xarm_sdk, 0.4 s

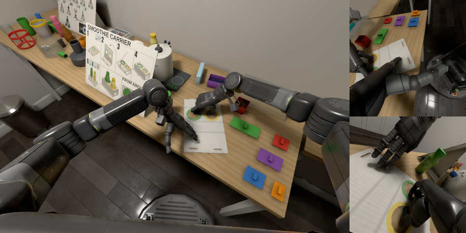R 522 -100 -4, 0 0 -100, -2 100 0, 16, tips 17 24 107, 17 68 108, 6 44 67, -10 41 60, -21 40 54. L 365 39 36, -27 26 -93, -11 95 30, 96, tips 112 -17 71, 27 -145 95, 4 -153 102, -17 -145 97, -23 -33 62. Base. Camera 81 4 606, 57 4 -82, 6 -100 0
right.set_servo_cartesian([521.7, -99.8, -3.8, -179.9, -0.1, -178.8])
right.set_gripper_position(144)
right.move_thumb(16.8, 24.3, 106.9)
right.move_index(17.2, 67.5, 107.7)
right.move_middle(6.2, 43.6, 67.3)
right.move_ring(-9.6, 41.1, 59.6)
right.move_little(-21.3, 40.3, 54.3)
left.set_servo_cartesian([365.3, 38.5, 36.0, 161.9, -13.2, -169.2])
left.set_gripper_position(850)
left.move_thumb(111.8, -16.7, 71.1)
left.move_index(26.8, -144.8, 94.9)
left.move_middle(3.8, -152.8, 102.3)
left.move_ring(-17.5, -145.1, 97.4)
left.move_little(-22.6, -33.0, 62.5)
base.move(0.0, 0.0, 0.0)

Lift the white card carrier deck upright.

right.set_servo_cartesian([520.1, -99.7, -5.0, -179.9, -0.4, -178.6])
right.set_gripper_position(12)
right.move_thumb(17.8, 33.4, 102.9)
right.move_index(19.2, 56.5, 103.7)
right.move_middle(6.2, 44.6, 64.3)
right.move_ring(-10.1, 42.2, 57.5)
right.move_little(-21.4, 41.6, 51.6)
left.set_servo_cartesian([365.3, 39.7, 28.8, 161.9, -13.2, -169.2])
left.move_thumb(111.8, -16.7, 71.0)
left.move_index(26.6, -144.2, 95.7)
left.move_middle(3.9, -152.9, 102.2)
left.move_ring(-17.3, -144.5, 97.0)
left.move_little(-22.5, -32.5, 63.0)
